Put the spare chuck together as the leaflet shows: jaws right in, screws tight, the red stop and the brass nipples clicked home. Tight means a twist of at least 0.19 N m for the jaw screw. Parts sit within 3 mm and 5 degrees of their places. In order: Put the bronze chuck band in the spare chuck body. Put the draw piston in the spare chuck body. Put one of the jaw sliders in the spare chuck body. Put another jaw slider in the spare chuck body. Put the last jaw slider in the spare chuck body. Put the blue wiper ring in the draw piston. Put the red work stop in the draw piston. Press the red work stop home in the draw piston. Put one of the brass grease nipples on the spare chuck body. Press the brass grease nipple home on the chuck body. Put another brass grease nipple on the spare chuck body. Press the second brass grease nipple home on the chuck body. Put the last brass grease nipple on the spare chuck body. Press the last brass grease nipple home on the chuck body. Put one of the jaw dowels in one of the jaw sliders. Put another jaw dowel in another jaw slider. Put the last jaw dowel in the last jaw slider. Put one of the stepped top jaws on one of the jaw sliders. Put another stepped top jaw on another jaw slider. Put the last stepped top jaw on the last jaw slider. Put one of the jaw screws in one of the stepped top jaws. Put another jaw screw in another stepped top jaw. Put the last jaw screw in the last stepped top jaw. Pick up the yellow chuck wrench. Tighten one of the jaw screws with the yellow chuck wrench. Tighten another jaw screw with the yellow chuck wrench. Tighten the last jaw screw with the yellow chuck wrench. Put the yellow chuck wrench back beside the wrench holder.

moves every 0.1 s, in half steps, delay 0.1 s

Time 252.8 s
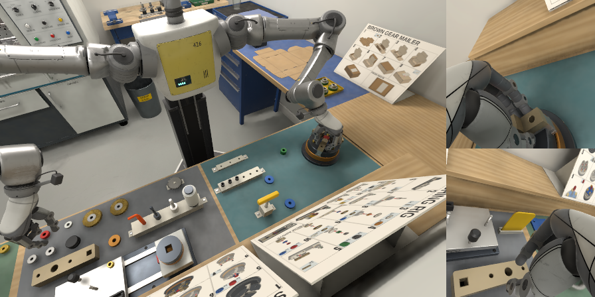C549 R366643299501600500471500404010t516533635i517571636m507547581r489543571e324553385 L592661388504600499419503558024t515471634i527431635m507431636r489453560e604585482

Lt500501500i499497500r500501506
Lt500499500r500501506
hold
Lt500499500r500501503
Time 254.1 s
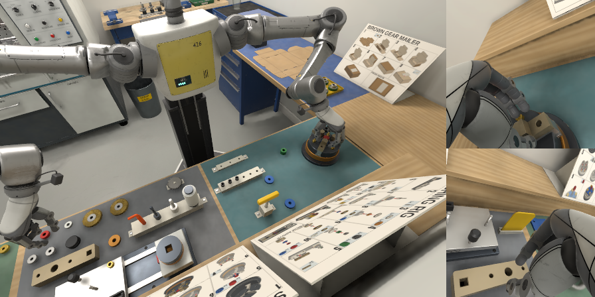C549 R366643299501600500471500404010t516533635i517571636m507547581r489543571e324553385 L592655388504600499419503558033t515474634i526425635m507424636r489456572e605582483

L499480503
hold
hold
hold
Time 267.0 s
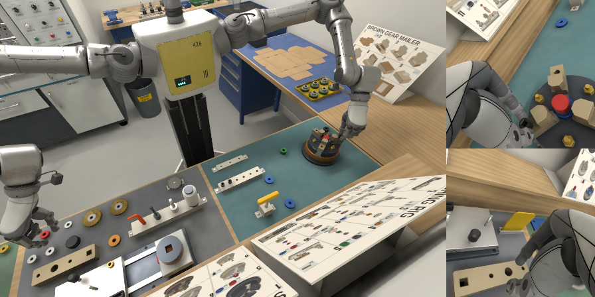C549 R366643299501600500471500404010t516533635i517571636m507547581r489543571e324553385 L612657395498600506518494598004t516465634i517438636m507451568r489453560e603567493

hold
Lt501488496
Lt501491498i501508497
Lt500497499i500503499
Lt500501500i500499500
hold
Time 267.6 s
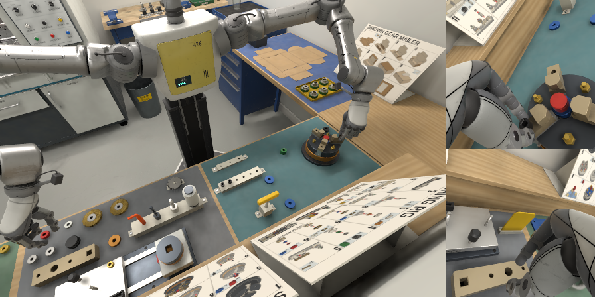C549 R366642299501600500471500404010t516533635i517571636m507547581r489543571e324553385 L612657395498600506525495597004t516465634i517438636m507451568r489453560e603567492

Li500499500
Lt500501500i500499500
Lt500503500i500497500
Lt499507500i499492499m500501503r500501503
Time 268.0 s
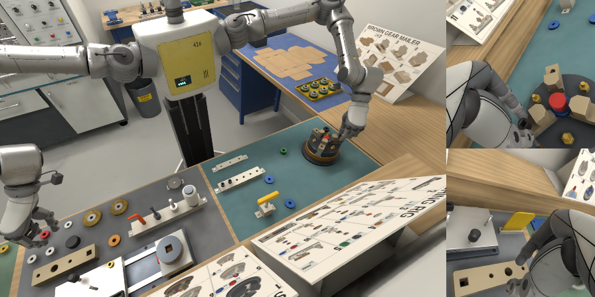C549 R366642299501600500471500404010t516533635i517571636m507547581r489543571e324553385 L612658395498600507525494597007t516467634i517436636m507451568r489453560e603568492

Lt499505500i499492499m500502505r500503506
Lt500502500i499495500m500501508r500503507
Lt500499500m500500505r500502507
Lt500498500m500500503
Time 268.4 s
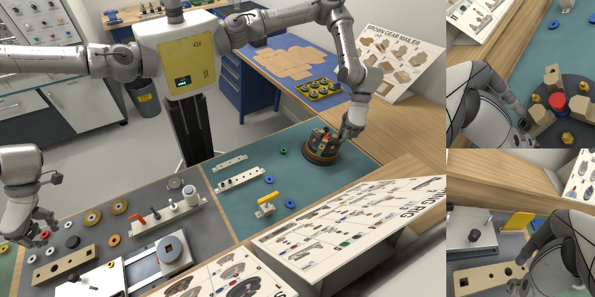C549 R366642299501600500471500404010t516533635i517571636m507547581r489543571e324552385 L612658395498600507524494597015t515472634i517427636m507453575r489456567e603568492

Lm500500502r500500503
L501496502m500500502
Lm500500502
L499492503m500500502
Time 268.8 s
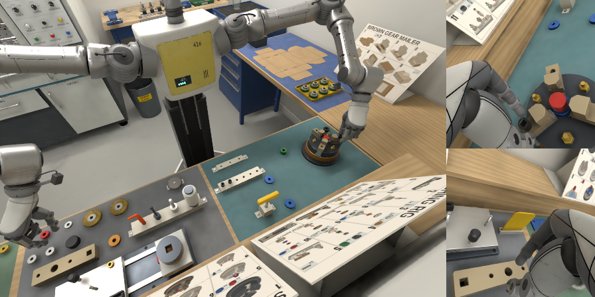C549 R366642299501600500471500404010t516533635i517571636m507547581r489543571e324552385 L612657395498600507524494597014t515470634i516427636m507453577r489457571e603568492

L499488503m499500502
L499480503
L498476501t500502500i500499499
L486472497
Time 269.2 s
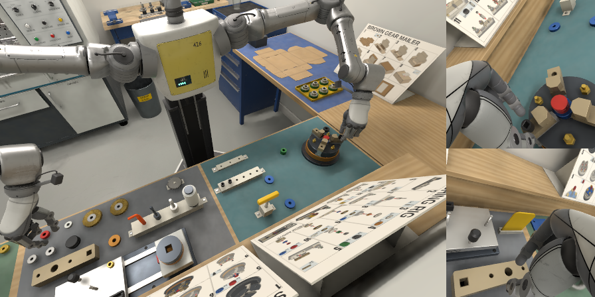C549 R366642299501600500471500404010t516533635i517571636m507547581r489543571e324552385 L612655395498600507524494597014t515470634i516427636m506454579r489457571e603567493

L469468492e497482497
L442472483499502498500
L416478476
L399488472
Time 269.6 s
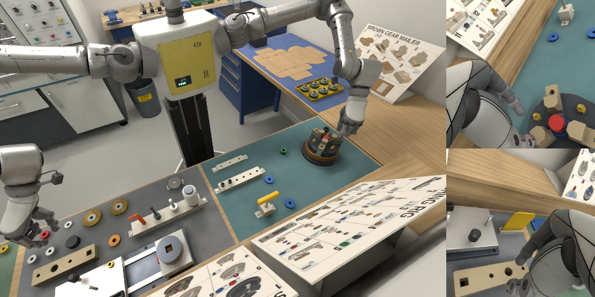C549 R366642299501600500471500404010t516533635i517571636m507547581r489543571e324553385 L604649392498600507525494597016t515472634i517427635m506453580r489457571e602564493

L397496471498502501500
L397502471
L397506471496502501500
L395508472e505520457
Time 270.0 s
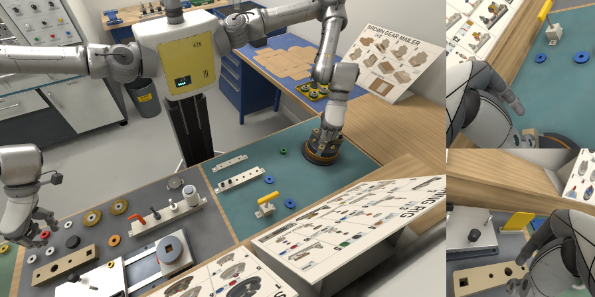C549 R366643299501600500471500404010t516533635i517571636m507547581r489543571e324553385 L583649386499600506526494596016t515472634i517427635m506453580r489457571e603564489

L395510472e505526447
L397512471497502499500e503536441
L399514470e501546435
L397516471e499550430
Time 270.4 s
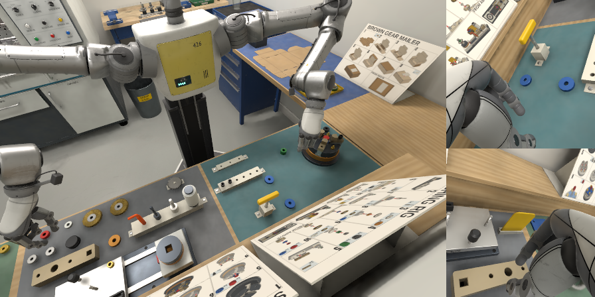C549 R365643299501600500471500404010t516533635i517571636m507547581r489543571e324553385 L561651379500600505527495596016t515472634i517427635m506453580r489457571e604570479

L397514471496500501500e495546425
L398518473496502501500e490554423
L399520472496502500500e483558417
L399520470
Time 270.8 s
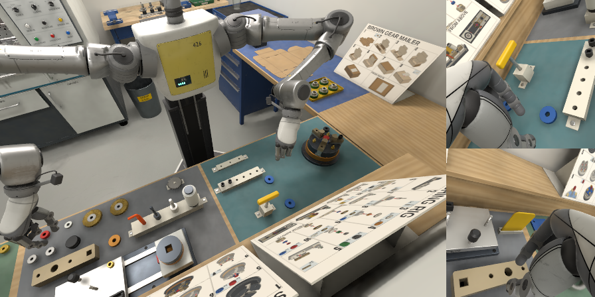C549 R365643299501600500471500404010t516533635i517571636m507547581r489543571e324552385 L540655373499600504527497596016t515472634i517427635m506453580r489457571e603580464

L399522472
L399524472498502501500
L400526474
L400528474497502499500e450556414
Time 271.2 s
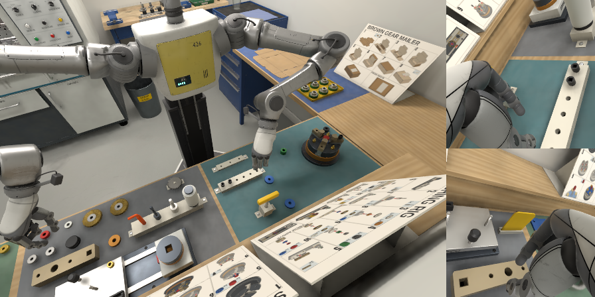C549 R365643299501600500471500404010t516533635i517571636m507547581r489543571e324552385 L522659367500600503528497596016t515472634i517427635m506453580r489457571e597592446

L404532472496502500500e445552418
L413534475
L426536481497502499500
L451532489
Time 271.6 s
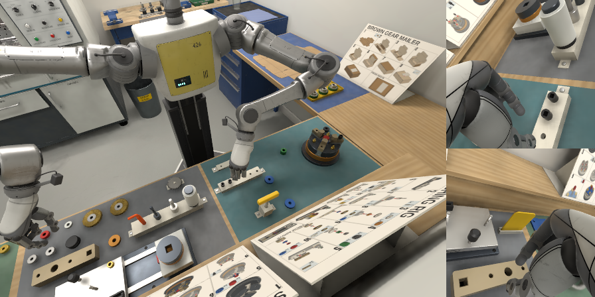C549 R365643299501600500471500404010t516533635i517571636m507547581r489543571e324553385 L500667360500600501529499596016t515472634i517427635m506453580r489457571e586602430

L474524495
L492514501
L499504503498500501500
hold
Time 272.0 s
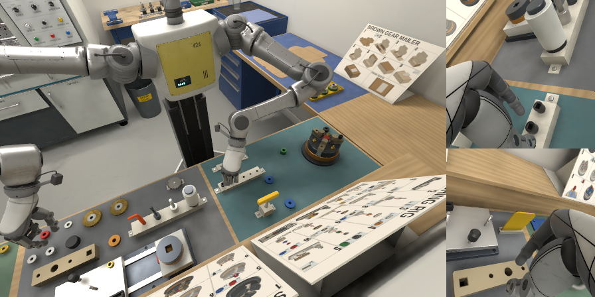C549 R365643299501600500471500404010t516533635i517571636m507547581r489543571e324553385 L495671358501600501530499596016t515472634i517427635m506453580r489457571e580609425

hold
hold
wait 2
L501508504
L501516504
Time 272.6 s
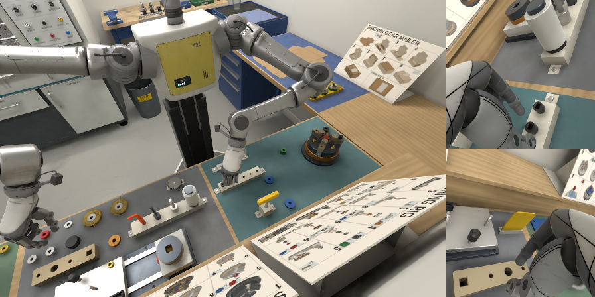C549 R365643299501600500471500404010t516533635i517571636m507547581r489543571e324553385 L495671358501600500530499596016t515472634i517427635m506453580r489457571e580609425

L501522504
L503520503
hold
hold
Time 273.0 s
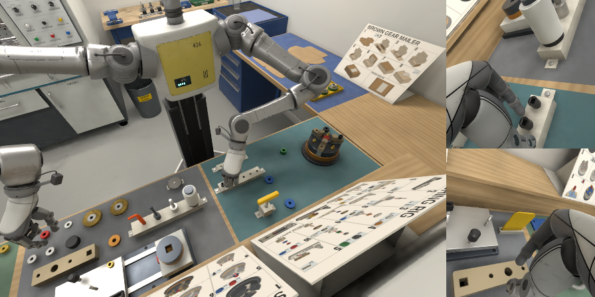C549 R365643299501600500471500404010t516533635i517571636m507547581r489543571e324553385 L495676359501600501530499596016t515472634i517427635m506453580r489457571e580612426

L499498503
Lt501497500i500501500
Lt501495500i500503500
hold
Lt501496500i500503500
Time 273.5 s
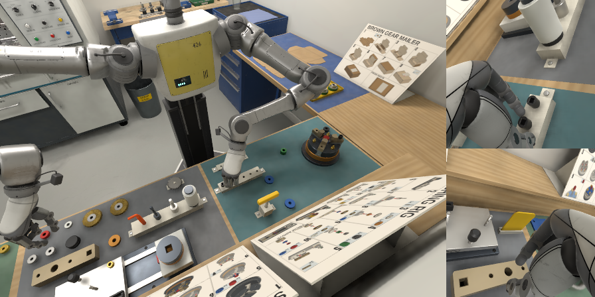C549 R365643299501600500471500404010t516533635i517571636m507547581r489543571e324553385 L495676359501600500530499596012t515469634i517428635m506453580r489457571e580613426

Lt500497500i499503500
Lt501497500i500503500
Lt501497500i500503500
Lt500497500i500504500
Lt501497500i500504500
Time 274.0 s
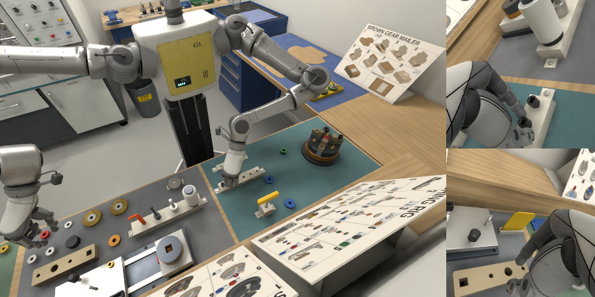C549 R365643299501600500471500404010t516533635i517571636m507547581r489543571e324553385 L495676359501600500530499596005t516464634i517432635m506453580r489457571e580613426

Lt500497500i500504500
Lt500498499i500502499
Lt501494498i501506498m500500499r500500499
Lt501490497i502510497m501500496r500500497
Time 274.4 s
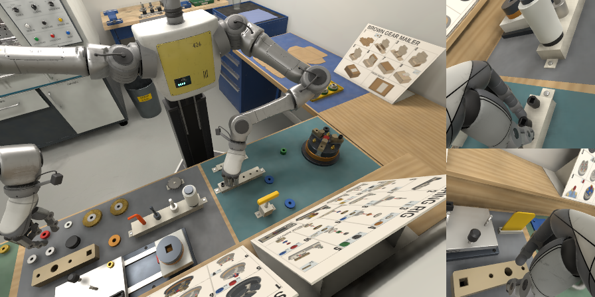C549 R365643299501600500471500404010t516533635i517571636m507547581r489543571e324553385 L495676359501600500530499596003t516463634i517434635m506453580r489457571e580613426

Lt501490497
L501494502t501489497i501510497m500500497r500500497
L501486502t501489497m500500497r500500497
L501476504t501489497m500500497r500500497
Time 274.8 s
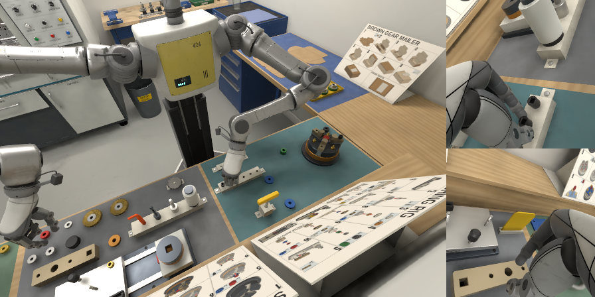C549 R365643299501600500471500404010t516533635i517571636m507547581r489543571e324553385 L495675358501600500530499596001t517462634i517435635m507453575r489457567e580612426

L501468504t501490497m500500497r500499497
L501462502t501490497m500500497r500499497e503470490
L501460502t501490497m500500497r500499497e502466489
L508458505500502500500t501490497m500500497e510464498
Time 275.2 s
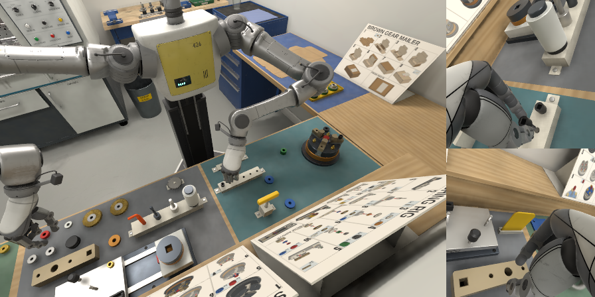C549 R365643299501600500471500404010t516533635i517571636m507547581r489543571e324553385 L495670359501600500530500595001t517462634i517435635m507453572r489456564e581608425

L522452513500504500500t501490497m500499497r500499498e524454512
L544450526500506500500t501490497
L573452539500508500500t501490497m500499499r500498499
L589460549501510502500t501490497
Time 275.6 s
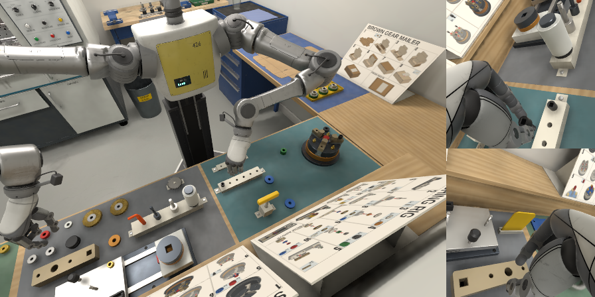C549 R365643299501600500471500404010t516533635i517571636m507547581r489543571e324552385 L501660362501600500533500595002t517462634i517435635m507452568r489454561e585600428

L598468555503512501500t501490497
L601474556502512499500t501490497e552436602
Re500504496 L602478553502510499500t501490497e543434608
L602482553501510502500t501490497e533434609
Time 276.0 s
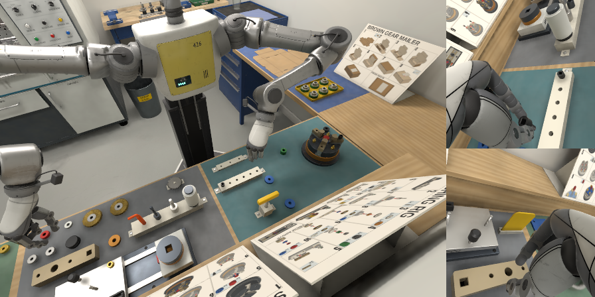C549 R366642299501600500471500404010t516533635i517571636m507547581r489543571e324552385 L521653372501600500540500592002t517462634i517435635m507452568r489453560e598588448

L602486555501512502500t501490497
L602486555500512500500t501490497
L602488555502510499500t501490497
L604490554502510499500t501490497
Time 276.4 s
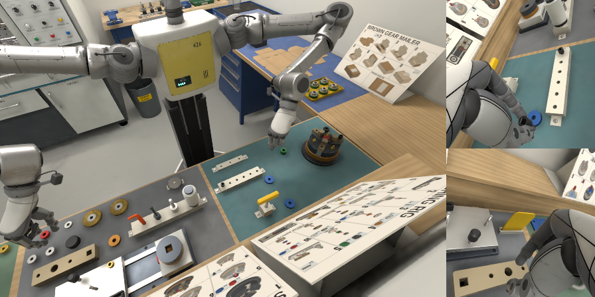C549 R365643299501600500471500404010t516533635i517571636m507547581r489543571e324553385 L541650383500600500547500588002t517462634i517435635m507452568r489453560e604575471

L604492554502510499500t501490497
L602492555502512499500t501490497
L602494555502512499500t501490497
L604496554502510499500t501490497
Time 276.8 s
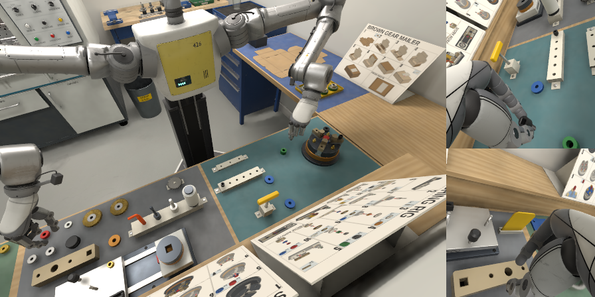C549 R366643299501600500471500404010t516533635i517571636m507547581r489543571e324553385 L562649394501600500554500584002t517462634i517435635m507452568r489453560e603564489

L604498554502510499500t500490497
L597500553502512499500t500490497e491488533
L590502551503512501500t500490497
L573504541503508501500t500490497
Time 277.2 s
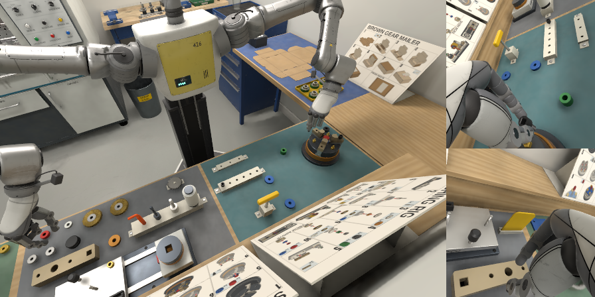C549 R366642299501600500471500404010t516533635i517571636m507547581r489543571e324553385 L583649404501600499560500580002t517462634i517435635m507452568r489453560e600559501

L551506528502506499500t500490497
L527506515t500490497
L512504508t500490497
Lt500490497
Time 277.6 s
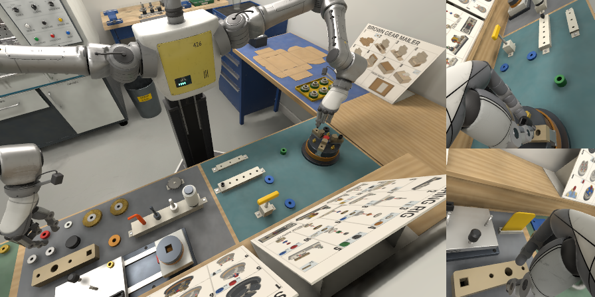C549 R366642299501600500471500404010t516533635i517571636m507547581r489543571e324553385 L592650409500600500563500578002t517462634i517435635m507452568r489453560e599559504

L499498503502500499500t500490497
Lt500490497
Lt500490497
L501502502t500490497
L501506502499500503500t500490497
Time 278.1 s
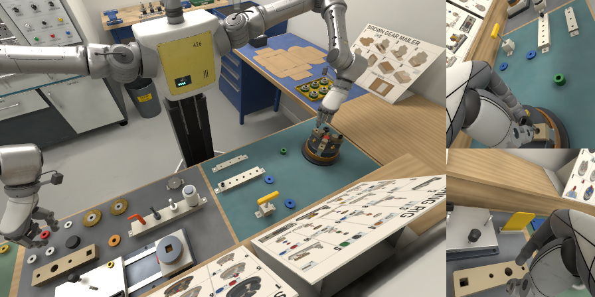C549 R366642299501600500471500404010t516533635i517571636m507547581r489543571e324553385 L592650409501600501563499578002t517462634i517435635m507452568r489453560e599559504

L501510502t500490497
L500510500499500503500t500490497
L500508500t500490497
L501502502501500502500t500490497
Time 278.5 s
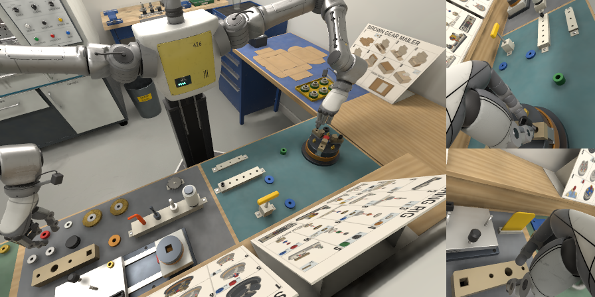C549 R366642299501600500471500404010t516533635i517571636m507547581r489543571e324553385 L593652409499600500563500578002t517462634i517435635m507452568r489453560e600560503

Lt500490497
Lt500490497
Lt500490497
L501502502t500490497
L501506502t500490497
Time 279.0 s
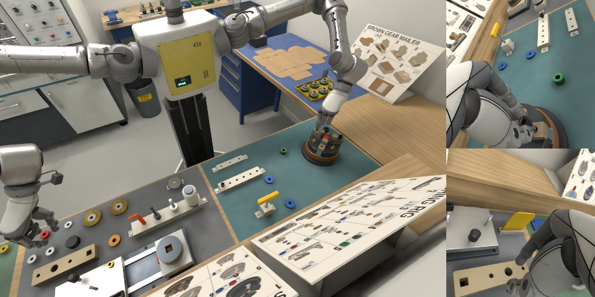C549 R366642299501600500471500404010t516533635i517571636m507547581r489543571e324553385 L593652409498600501563501578002t517462634i517435635m507452568r489453560e600560502

L501508502t500490497
L499510503t500490497
L498508501t500490497
Lt500490497
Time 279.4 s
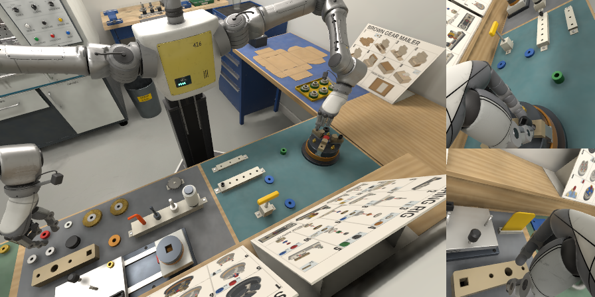C549 R366642299501600500471500404010t516533635i517571636m507547581r489543571e324553385 L593654409498600501563500578002t517462634i517435635m507452568r489453560e600561502

Lt500490497
Lt500490497
Lt500490497
L499502503498500501500t500490497
L501506502499500503500t500490497
L501510502t500490497
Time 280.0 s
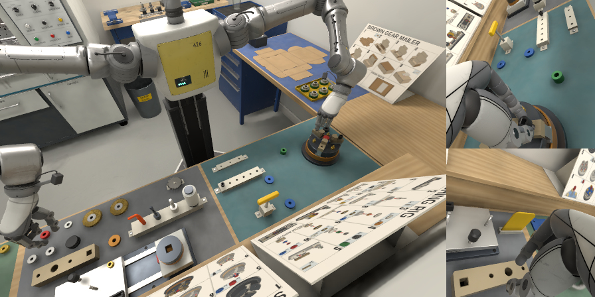C549 R366642299501600500471500404010t516533635i517571636m507547581r489543571e324553385 L593655409498600500563501578002t517462634i517435635m507452568r489453560e600562501

L499512503501500502500t500490497
L499510503501508502500t500490497
L499504503500520500500t500490497
L499500503500530500500t500490497
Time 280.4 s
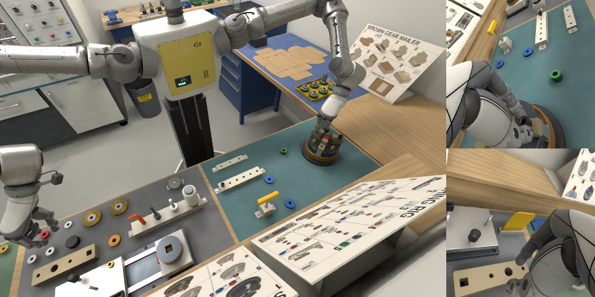C549 R366642299501600500471500404010t516533635i517571636m507547581r489543571e324553385 L593657409497600501565502576002t517462634i517435635m507452568r489453560e601563500

L499500503500534500500t500490497
L499500503501534502500t500490497e507510463
L500500500502534499500t500490497
L500500500502534499500t500490497
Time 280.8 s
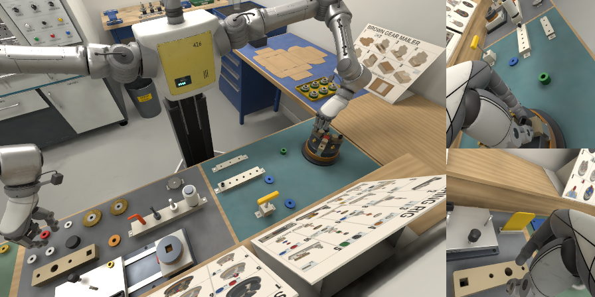C549 R366642299501600500471500404010t516533635i517571636m507547581r489543571e324553385 L593657409497600501580502560002t517462634i517435635m507452568r489453560e602565495

L498500501500534500500t500490497
L499500503500534500500t500490497
L499500503502534499500t500490497
L499500503502526499500t500490497
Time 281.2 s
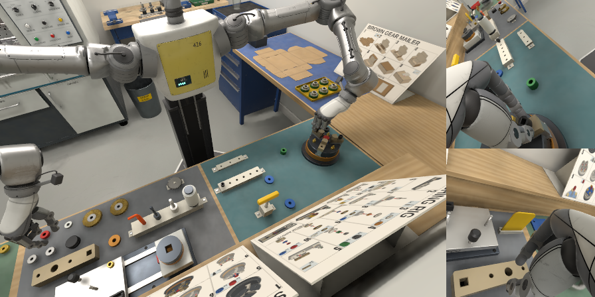C549 R366643299501600500471500404010t516533635i517571636m507547581r489543571e324553385 L592657409497600502592502539002t517462634i517435635m507452568r489453560e603567490

L498500501501514502500t499490497
Lt500490497
L499500503500500500500t500490497
Lt499490497
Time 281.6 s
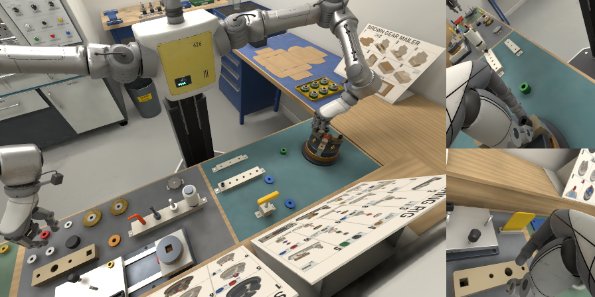C549 R366642299501600500471500404010t516533635i517571636m507547581r489543571e324553385 L592657409497600503596502527002t517462634i517435635m507452568r489453560e603568486

Lt499490497
Lt500495499i501505499
Lt500499500i500499500
Lt500501500
Li500499500
Lt500501500i500499500
L501500502
Lt499505500i499495500m500500501
